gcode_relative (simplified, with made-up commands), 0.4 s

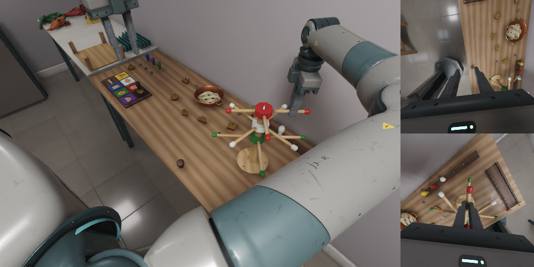R 729 -286 306, 0 0 -100, -89 -45 0, 11. L 521 211 498, 0 0 -100, 95 -31 0, 44. Base. Camera 113 -325 803, 56 39 -74, 52 -85 -5

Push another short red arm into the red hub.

T1 G91 G1 X-5.6 Y6.8 Z-0.4 A-0.5 B0.0 C0.5 S0.1
